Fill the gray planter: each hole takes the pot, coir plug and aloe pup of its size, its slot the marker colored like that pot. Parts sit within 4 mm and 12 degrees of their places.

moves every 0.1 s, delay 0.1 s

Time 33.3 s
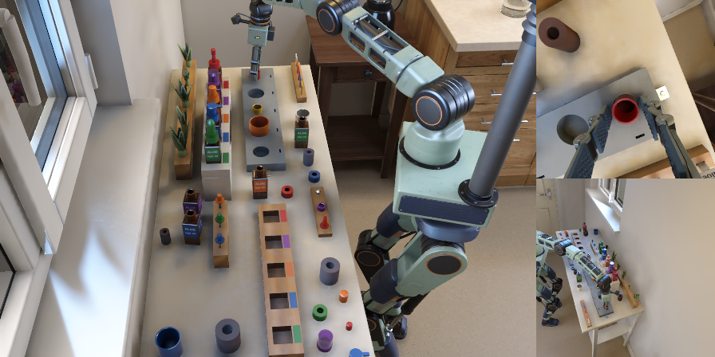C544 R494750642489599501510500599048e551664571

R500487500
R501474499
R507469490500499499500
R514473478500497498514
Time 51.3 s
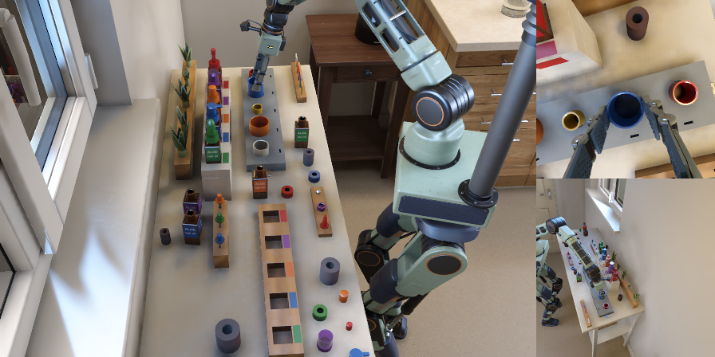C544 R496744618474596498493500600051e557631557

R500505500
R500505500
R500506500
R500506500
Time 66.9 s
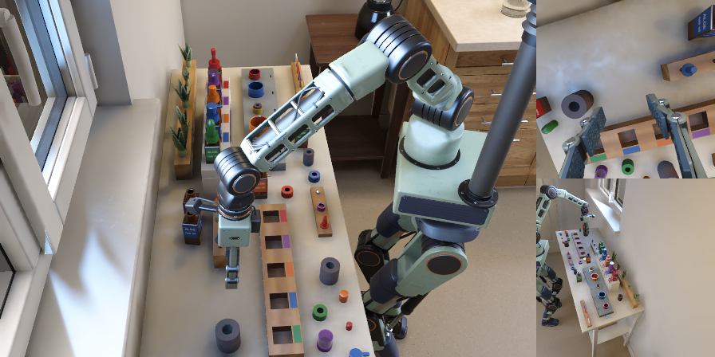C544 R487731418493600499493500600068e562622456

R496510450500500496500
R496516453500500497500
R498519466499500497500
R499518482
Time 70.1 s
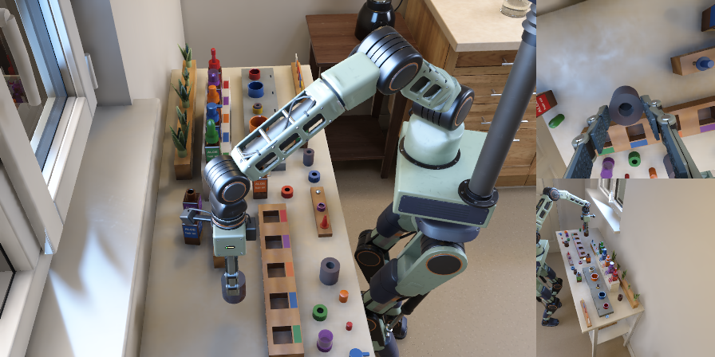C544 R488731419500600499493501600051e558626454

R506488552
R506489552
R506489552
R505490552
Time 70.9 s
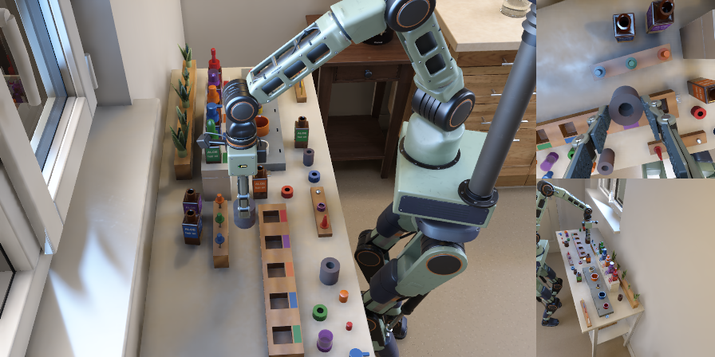C544 R492722464500600499493501600051e566608477

R503490552
R503491553
R503492552
R503493552
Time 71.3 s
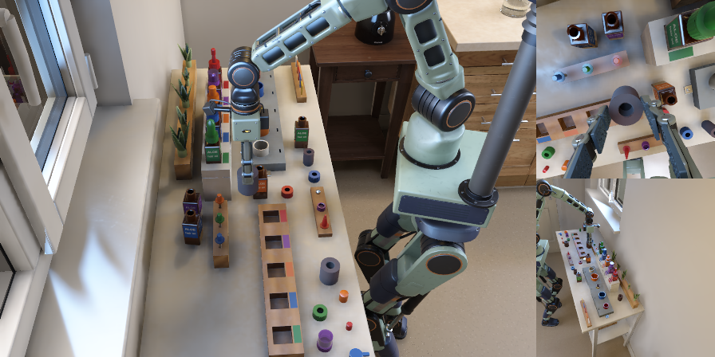C544 R493718487500600499493501600051e568604486

R503494553
R503496553
R503499553
R504501552
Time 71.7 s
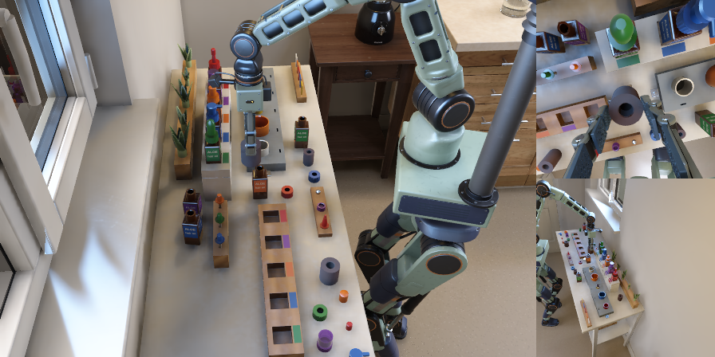C544 R495716510499600499493501600051e569602494

R504502552e492503512
R504502553e489505512
R503503553
R503505553
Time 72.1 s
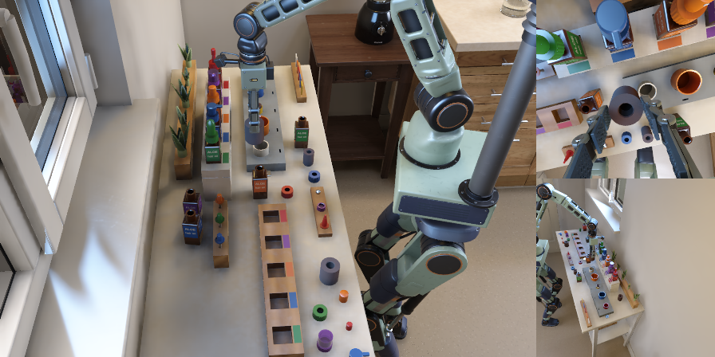C544 R496717533500600499493501600051e565604500

R503506553
R504509553
R504513550
R503517544
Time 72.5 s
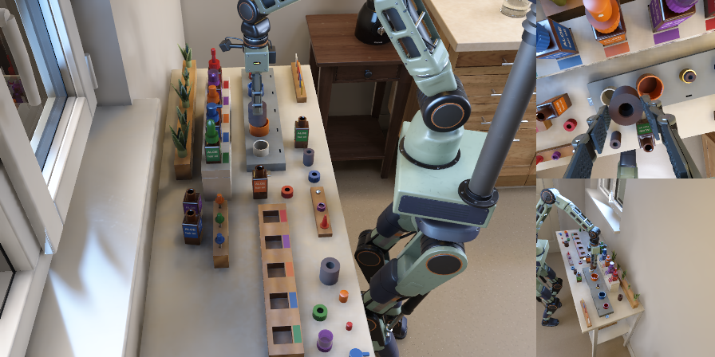C544 R498721557499600499493501600051e559607509

R502519530
R501518516
R500511506
hold
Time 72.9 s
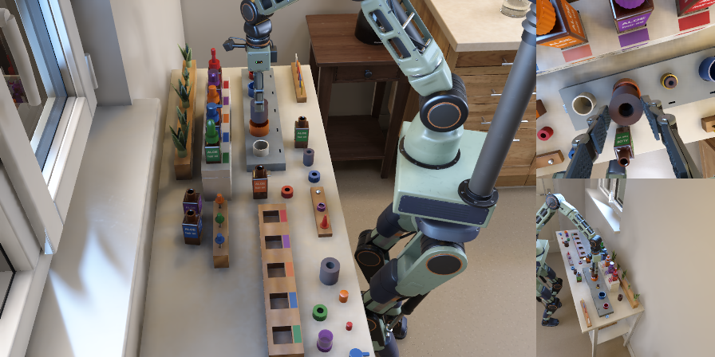C544 R498728568499600499493501600051e553613517

hold
hold
R500500500
hold
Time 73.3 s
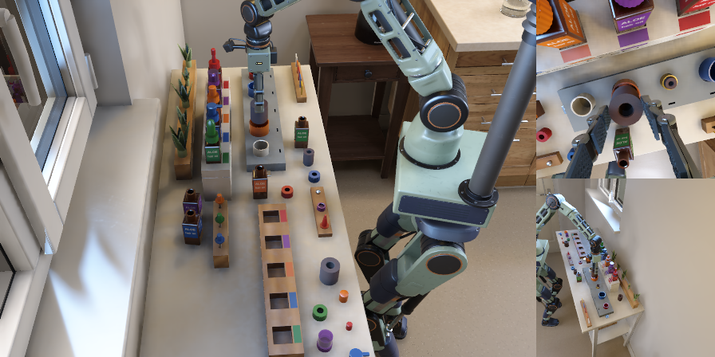C544 R498729568499600500493500600051e552613517

R500504500
R500511500
R500516499
R500517500e492507499
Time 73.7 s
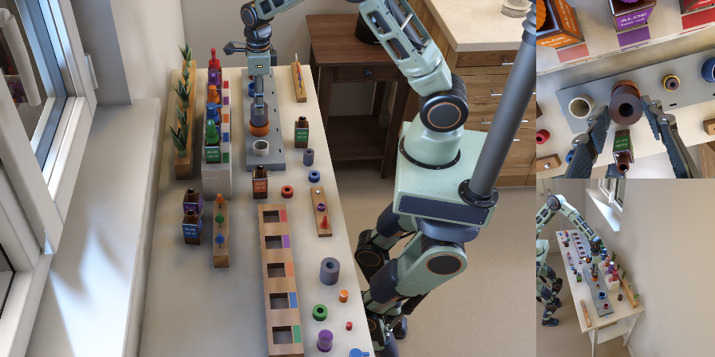C544 R498732568499600500493500600051e551614517

R500518500
R500518500
R500517500
R500516500
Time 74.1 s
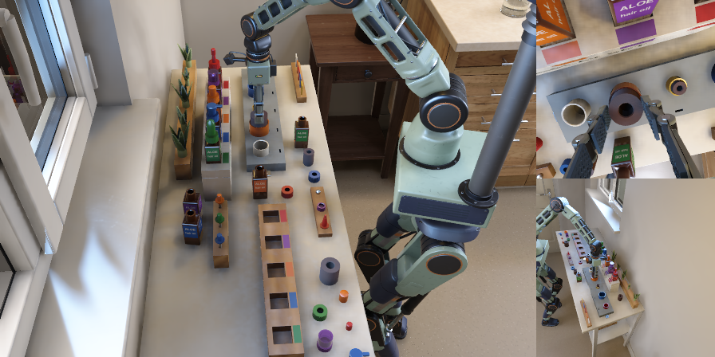C544 R498740568499600499493501600051e548617518

R500511500
R501505500
hold
hold
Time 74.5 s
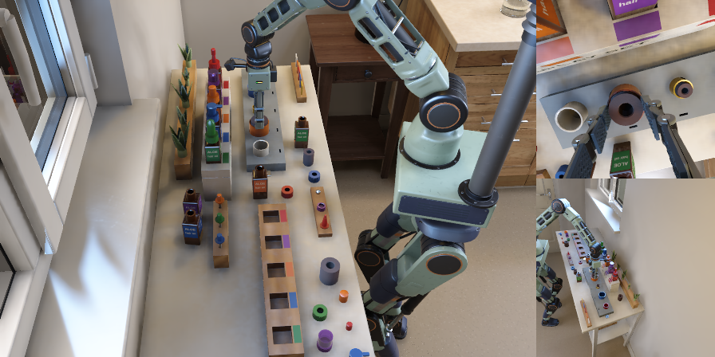C544 R498743568499600499493500600051e546619519

hold
R499500500500500500510
hold
hold
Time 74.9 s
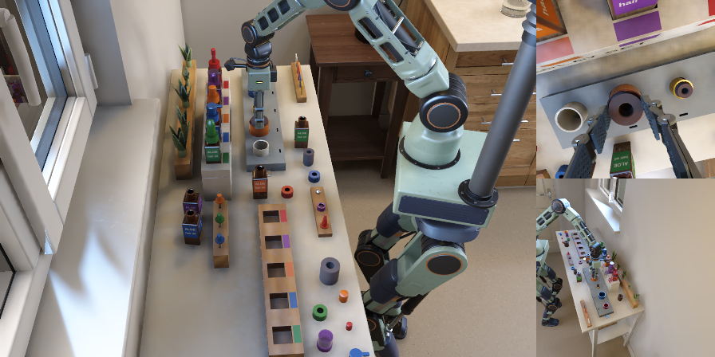C544 R498743568499600499493501600054e546619519

hold
R500495500
R501485500
R504479497
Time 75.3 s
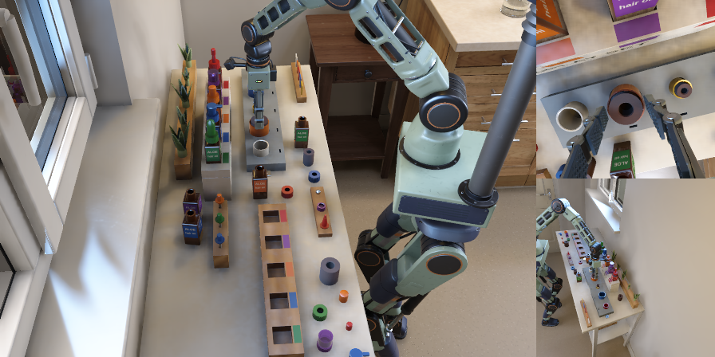C544 R498743568499600499493501600061e546619519

R511480491
R519486483500500500486
R527493475
R533499471
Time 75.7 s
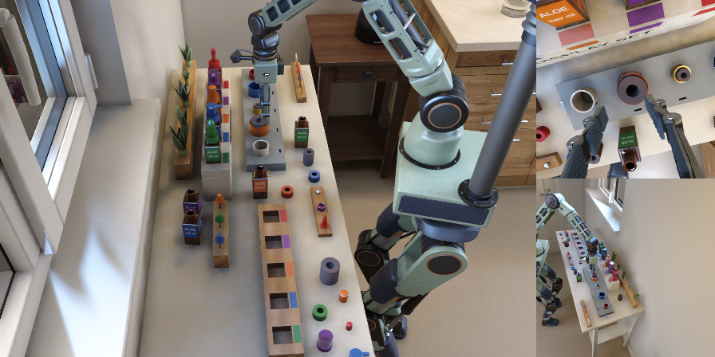C544 R504734563499600500493500600059e553612515

R536502469
R537504468
R537506470
R537509472
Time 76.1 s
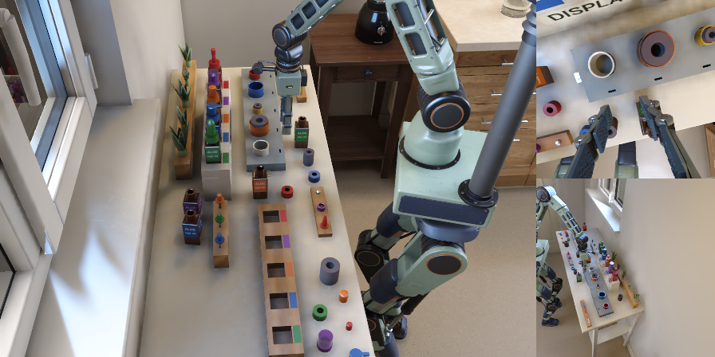C544 R520736549498600500493500600047e565604510

R537512475
R529514481
R517516489
R508513495
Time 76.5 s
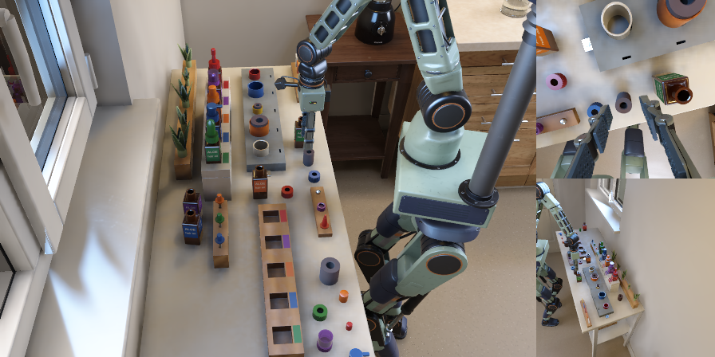C544 R533741540498600500493500600047e573600508

hold
hold
hold
hold
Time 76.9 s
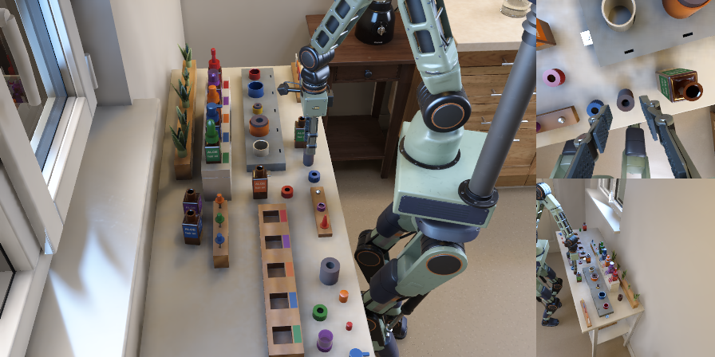C544 R535744539499600500493500600047e572601508

R500507500
R499514500
R499515500e483508502
R500512500
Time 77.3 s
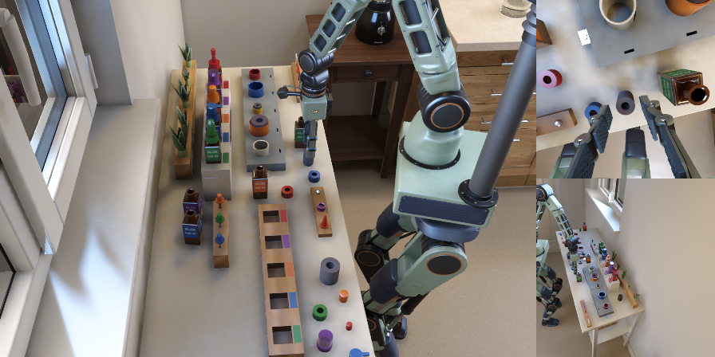C544 R534748539499600499493501600047e569602509

R501507500
hold
hold
R500500500500500500481
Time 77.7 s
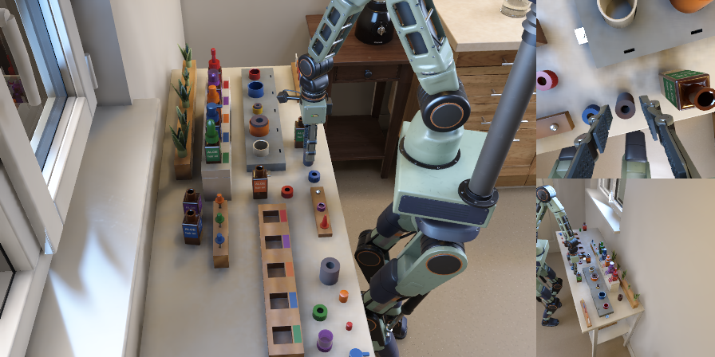C544 R534750539499600499493500600047e565604510

R500500500
hold
hold
hold
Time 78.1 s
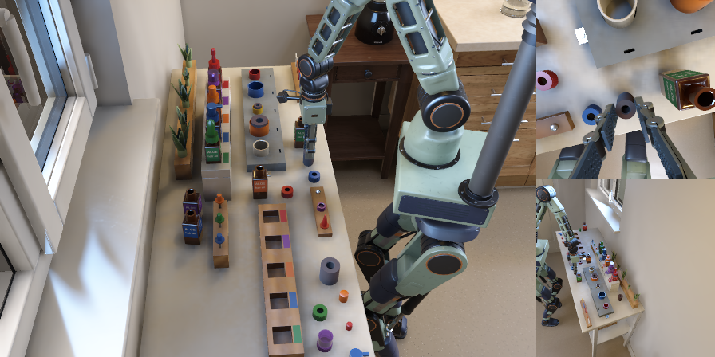C544 R534750539499600499493500600030e565604510

R500500500500500500496
hold
hold
R496488503
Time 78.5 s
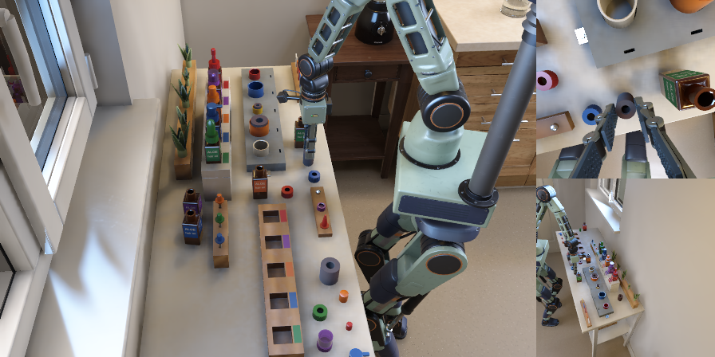C544 R534750539499600499493500600030e565604510

R490477507
R479471514
R469471521
R464473527
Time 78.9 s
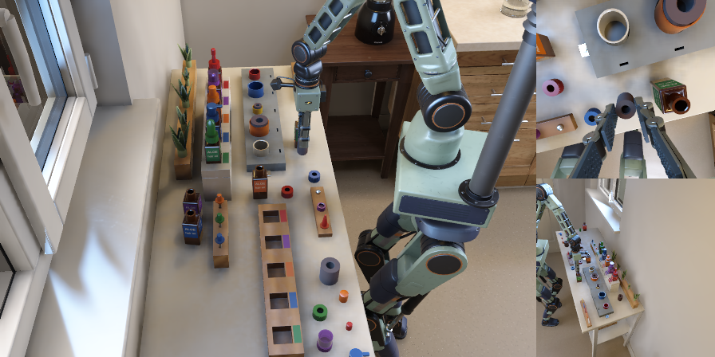C544 R528740544499600499493501600030e569602508

R465476530
R467477532
R470478531
R477483525
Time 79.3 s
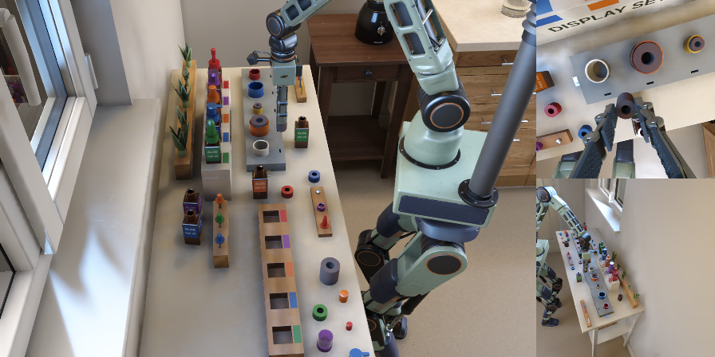C544 R513729557500600499493501600030e564604510

R485489517
R492494509
hold
hold
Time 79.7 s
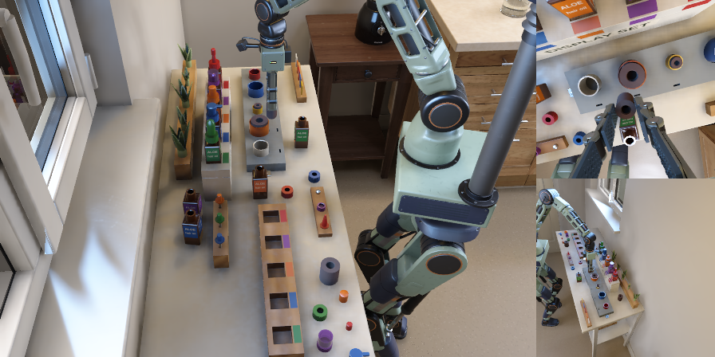C544 R508725563499600499493501600030e561607513

hold
hold
B501496500
B503491500
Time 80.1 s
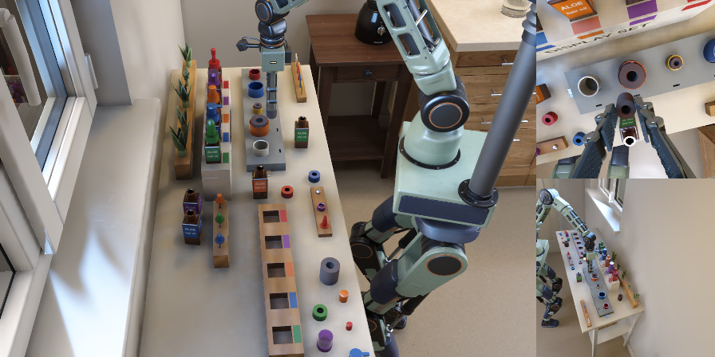C544 R508725563499600499493500600030e561607513

B504487500
B505483499
B506479499
B508475500
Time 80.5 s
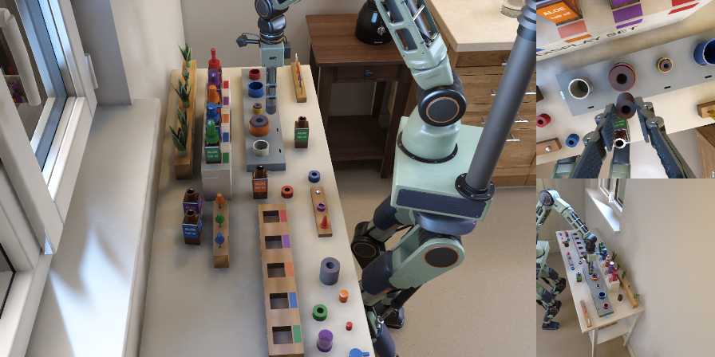C544 R507725570499600500493500600030e561607519

B509472500
B509469499
B510467499
B510465499
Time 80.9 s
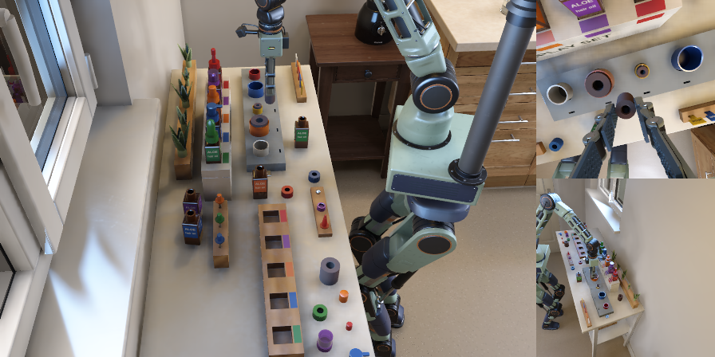C544 R506725583499600499493500600030e560607531

B511463499
B511462499
B512462500
B512463500
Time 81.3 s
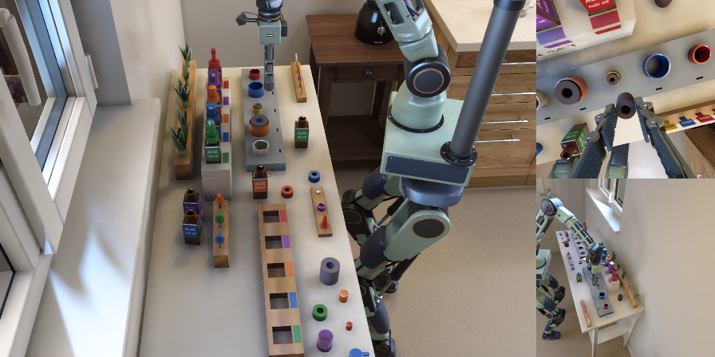C544 R505725600499600499494501600030e559607548

B511464499
B510465499
B510466499
B509469499
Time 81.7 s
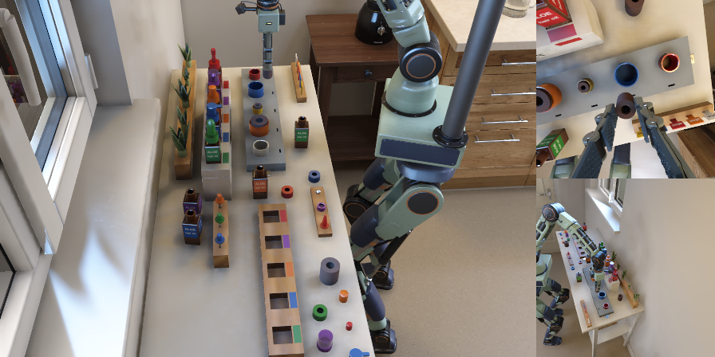C544 R504725617499600499494501600030e557607565

B509472499
B508474500
B507478500
B505482500
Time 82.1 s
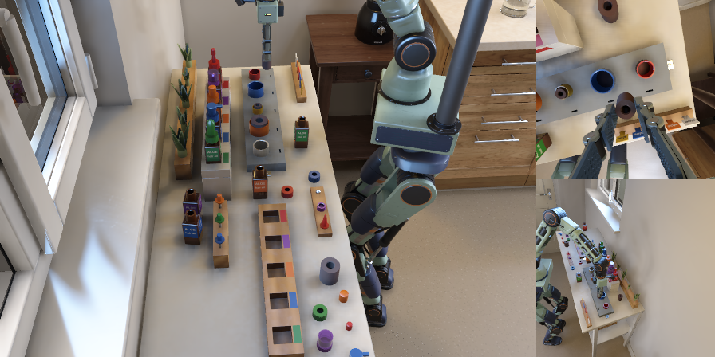C544 R504725629499600499494501600030e557607578

B504486500
B503491500
B502495500
hold
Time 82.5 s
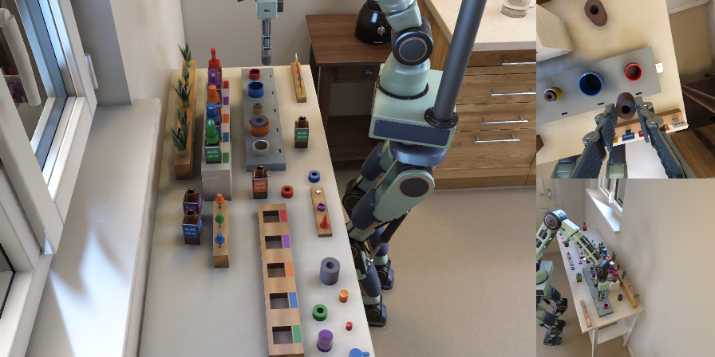C544 R503725635499600499494501600030e556607584

hold
hold
hold
hold
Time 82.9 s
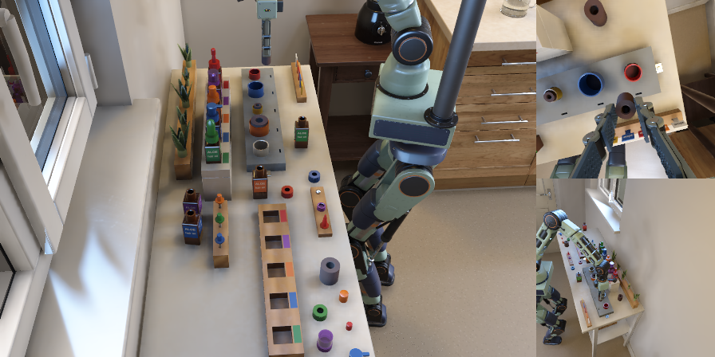C544 R503725635499600499494500600030e556607585

R493505504
R486511509
R480517513
R478518514500499500500
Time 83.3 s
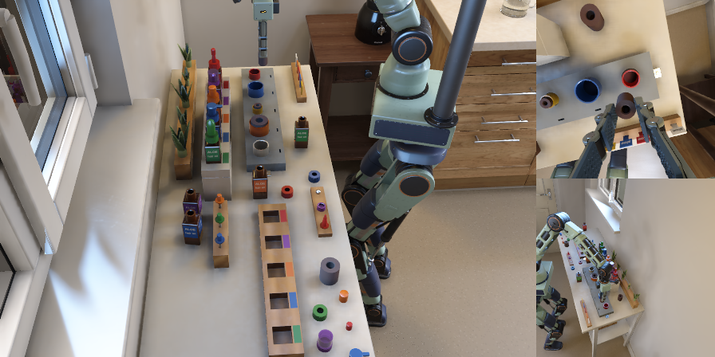C544 R499728638500600499494501600030e553609586

R484516511
R491513505
R496508501
hold
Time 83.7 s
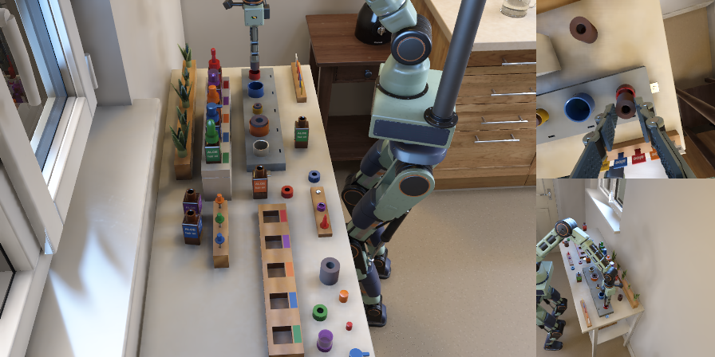C544 R493734641500600499493501600030e545616590

hold
hold
R501507500
R501515500
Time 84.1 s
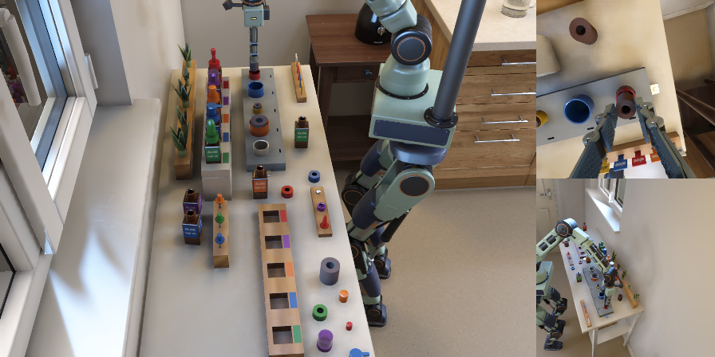C544 R493735641499600499493501600030e544616590

R501520501500500501500
R500519501
R500517500
R501516499
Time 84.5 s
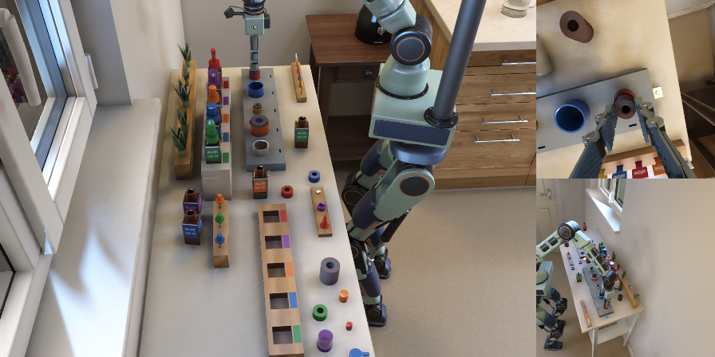C544 R493743642499600499493501600030e542619592

R500509500
R500503500
hold
hold
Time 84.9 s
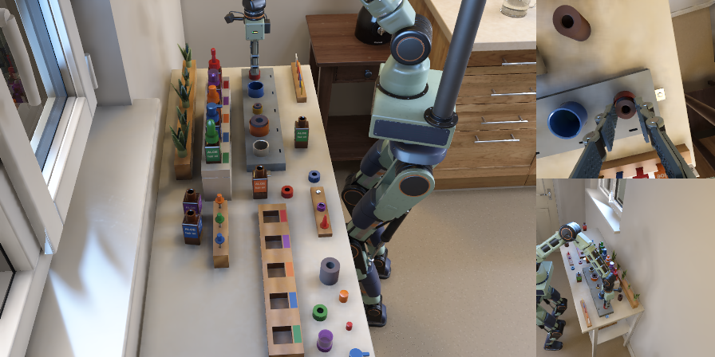C544 R493746642498600499493500600030e540620593

R500500500500500500510
hold
hold
hold
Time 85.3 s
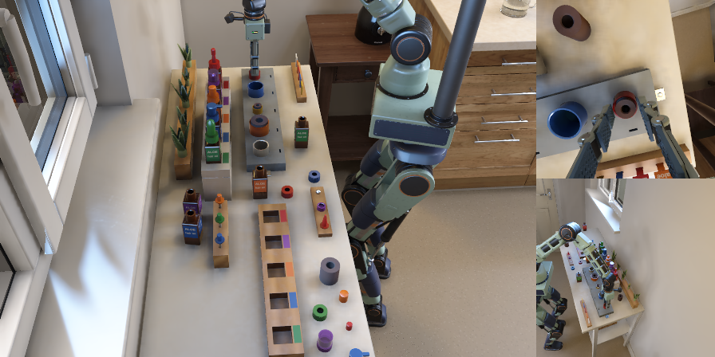C544 R493746642498600499493500600040e540620593

R500495500
R500486500
R496480499
R490480496
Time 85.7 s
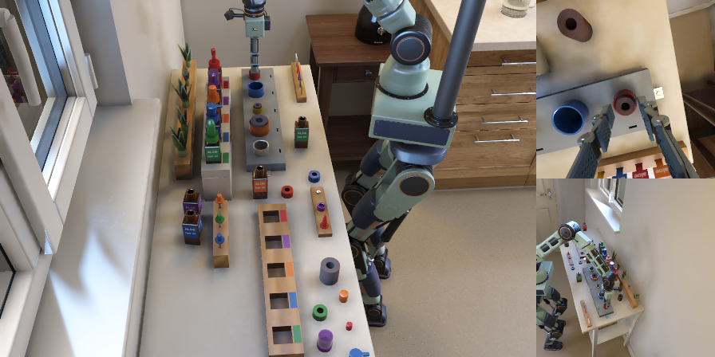C544 R493742642498600499493501600040e542619593

R479485492500500500514
R466491488e486511490
R458498484500500499500
R455501482
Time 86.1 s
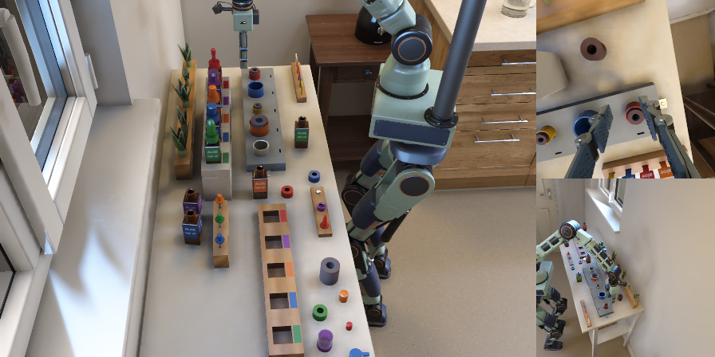C544 R482737637498600499493501600051e540620590

R456503483
R458506484
R466510488
R479513493
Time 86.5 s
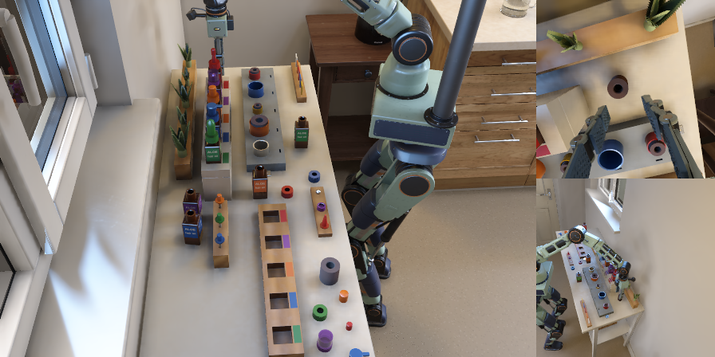C544 R463738630500600499493501600054e531630587

R491511497
R497505499
R499501500
hold
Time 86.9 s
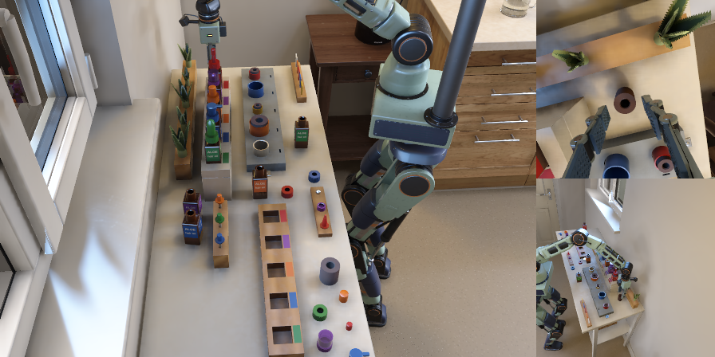C544 R460742629499600499493501600054e527635587

R500500500
R500503500
R500510499
R500514499
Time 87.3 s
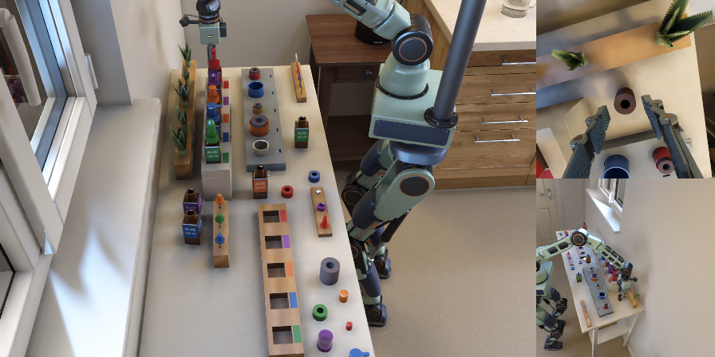C544 R460743629499600499493501600054e527635587

R500515499
R500510500
R500504500
hold
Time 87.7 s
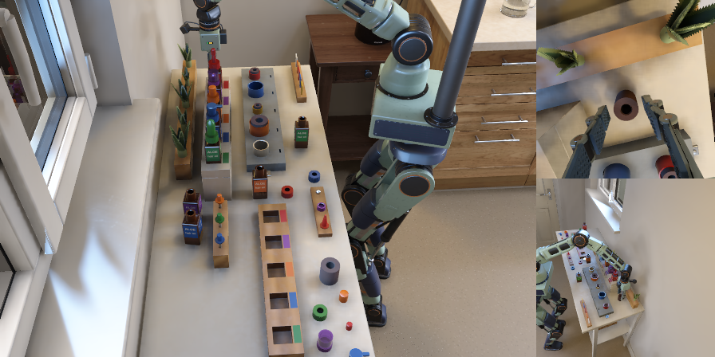C544 R459748628499600499493501600054e526638588

R500500500500500500480
hold
hold
hold
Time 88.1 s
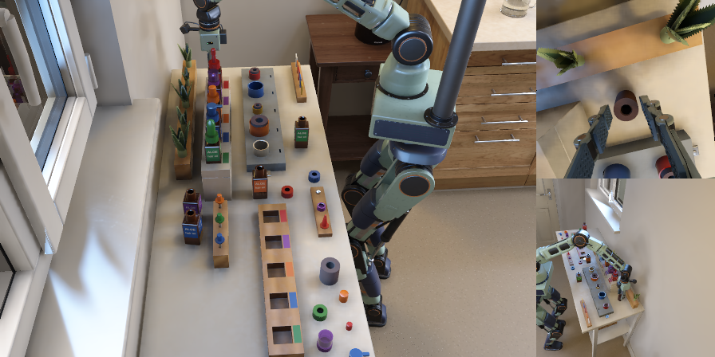C544 R459748628499600499493501600042e525638588

hold
hold
R500500500500500500497
hold
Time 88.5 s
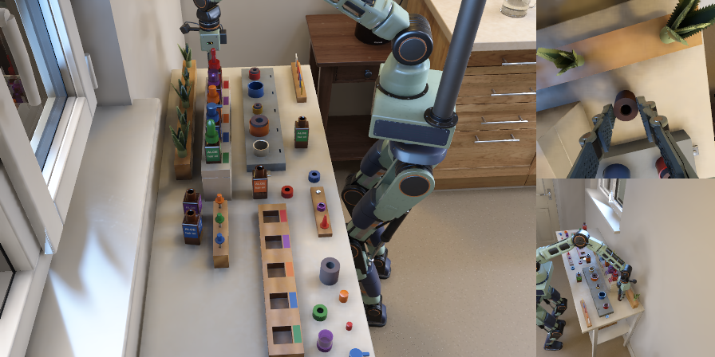C544 R459748628499600499493501600037e525638588

hold
hold
hold
R502486499
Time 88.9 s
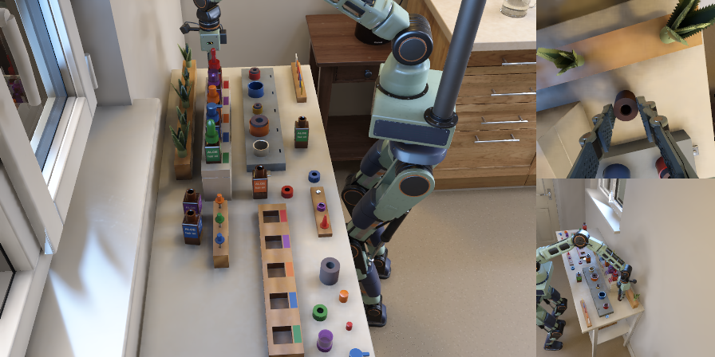C544 R459748628499600499493501600037e525638588

R505470497
R511457492
R517453486
R522451481e527464481
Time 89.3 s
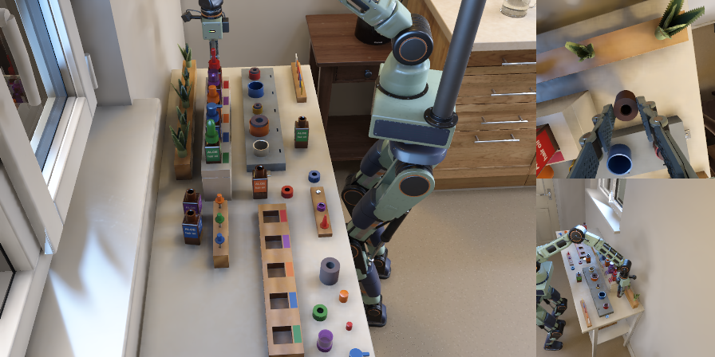C544 R462738627499600499493500600037e530630586

R526455478
R527461472
R528468466
R526481458
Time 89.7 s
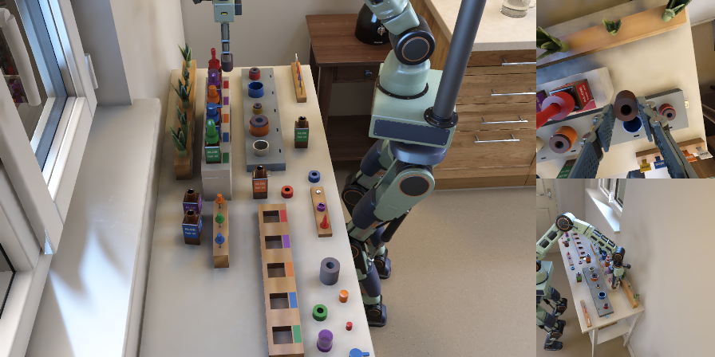C544 R474716615498600500493500600037e544615577

R524492451
R521500448
R519504448
R518508448
